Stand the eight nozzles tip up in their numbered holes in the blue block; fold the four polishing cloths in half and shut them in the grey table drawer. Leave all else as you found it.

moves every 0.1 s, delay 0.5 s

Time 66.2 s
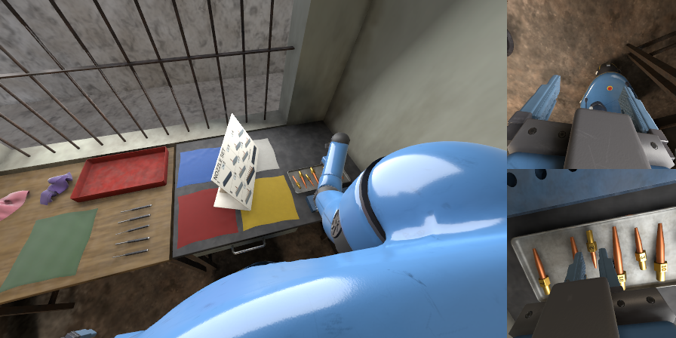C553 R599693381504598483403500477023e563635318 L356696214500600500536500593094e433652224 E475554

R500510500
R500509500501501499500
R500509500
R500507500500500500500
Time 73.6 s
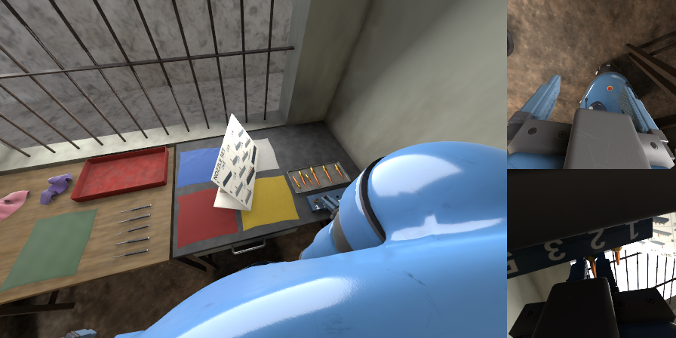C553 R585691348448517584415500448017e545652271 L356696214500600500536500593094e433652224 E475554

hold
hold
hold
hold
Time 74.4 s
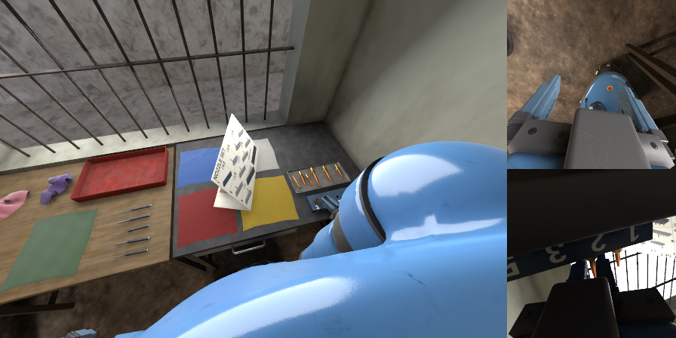C553 R585691348448517584415500448017e546652271 L356696214500600500536500593094e433652224 E475554

hold
hold
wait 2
R502498498
R504495495
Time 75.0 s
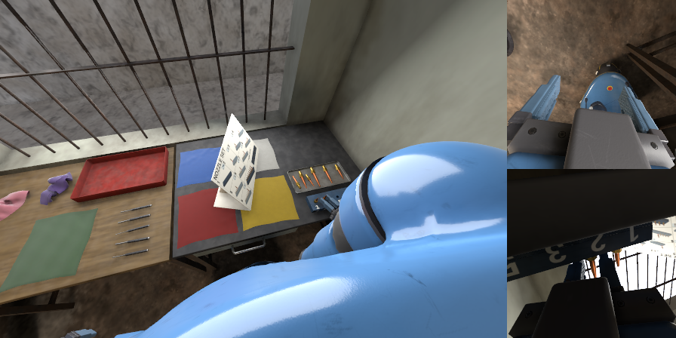C553 R585691348449517584415500448025e546652271 L356696214500600500536500593094e433652224 E475554

R505493493
R505491492
R504482494
R502473498
R498468507500499499500
R495469514500498497500
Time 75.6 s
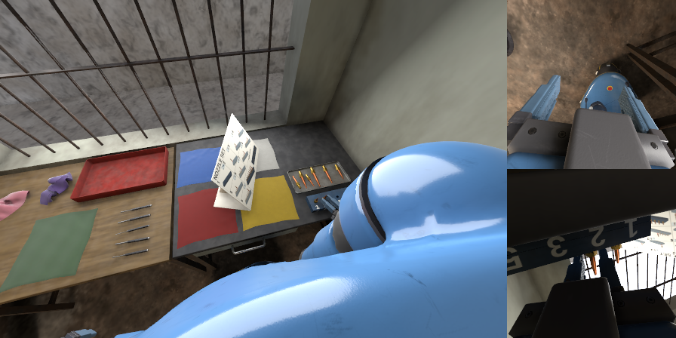C553 R586690346449517584415500448025e546652271 L356696214500600500536500593094e433652224 E475554

R494479515501495492500
R495491512502492487500
R495497510502491485500
R495499509502491485500
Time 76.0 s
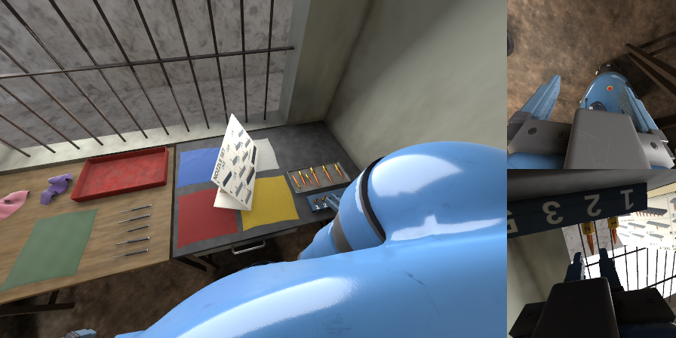C553 R587681345449518584415500448025e544652270 L356696214500600500536500593094e433652224 E475554

R496500509502490485500
R496500508502490486500
R496501508502490486500
R496502508502489485500
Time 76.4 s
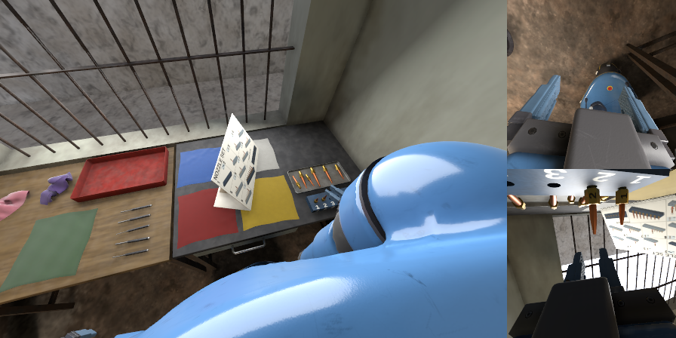C553 R585673351444525579421513440025e545652271 L356696214500600500536500593094e434652224 E475554

R496503508502489486500
R496503508503489486500
R496503507503489486500
R497503507503489486500
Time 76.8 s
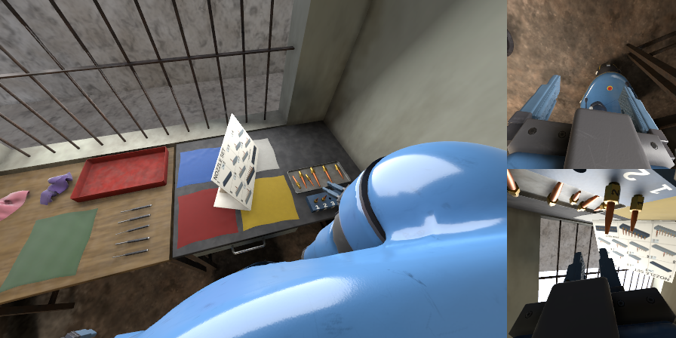C553 R583673355440536571436531430025e548652273 L356696214500600500536500593094e433652224 E475554

R497503507503488487500
R497503507503488487500
R497503507503488487500
R497503507504488487500
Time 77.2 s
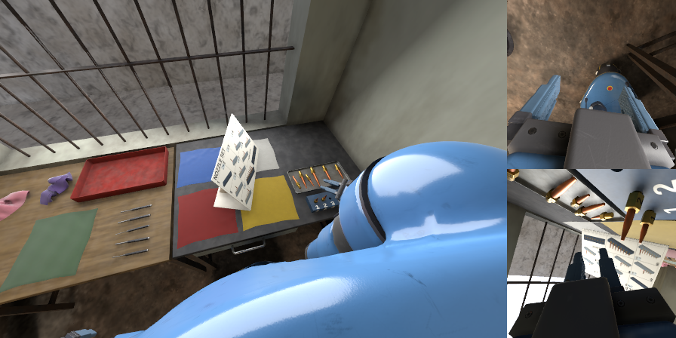C553 R581674358438547562457546422025e551652276 L356696214500600500536500593094e433652224 E475554

R497504507504488488500
R497504507503488488500
R498504507503487488500
R498505506504487488500
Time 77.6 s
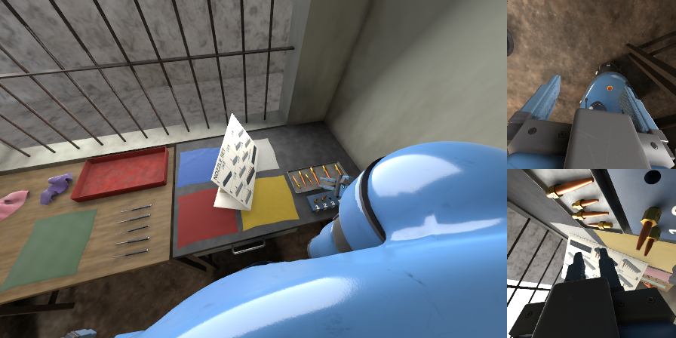C553 R580676361438557553482556419025e554651280 L356696214500600500536500593094e433652224 E475554

R498505506504487488500
R498504507503487488500
R498504507503487489500
R498505506504487489500
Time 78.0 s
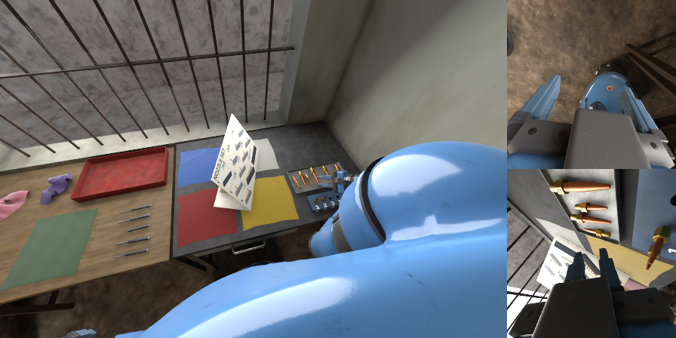C553 R578678365440567545509561421025e556650283 L356696214500600500536500593094e433652224 E475554

R498505506504486489500
R498504506503486489500
R499504506503486489500
R499505506504486489500
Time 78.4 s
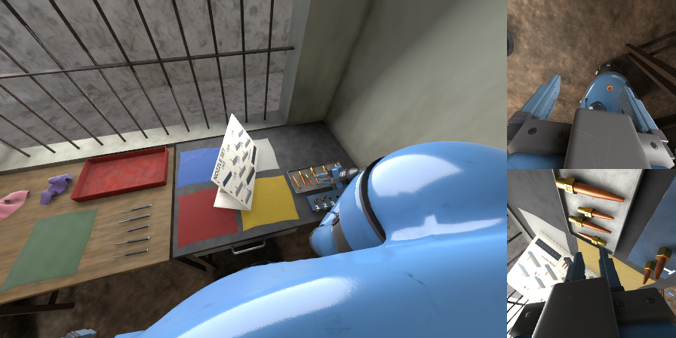C553 R578680367444574538533561428025e557649287 L356696214500600500536500593094e433652224 E475554

R499505506504486489500
R499505506503486490500
R499504506503486490500
R499505506503486490500
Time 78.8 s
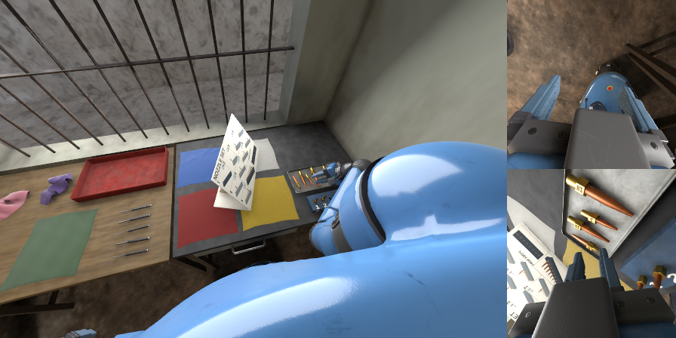C553 R577682370451582530560556443025e557648290 L356696214500600500536500593094e433652224 E475554

R499505506503486490500
R499505506503486490500
R500505505503485490500
R500505505502485490500
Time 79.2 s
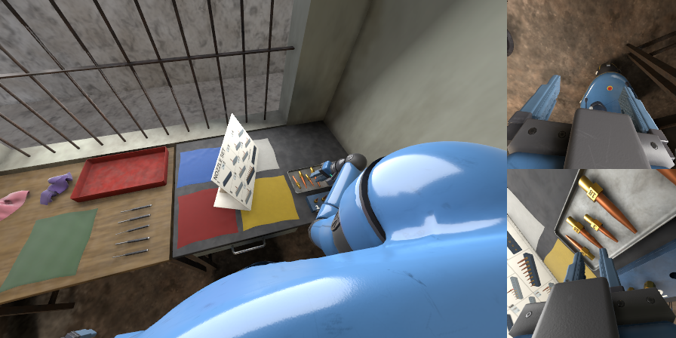C553 R576684373459588524579548461025e557648293 L356696214500600500536500593094e433652224 E475554

R500505505502485490500
R500506505502485490500
R501506505502486490500
R501505504502485490500
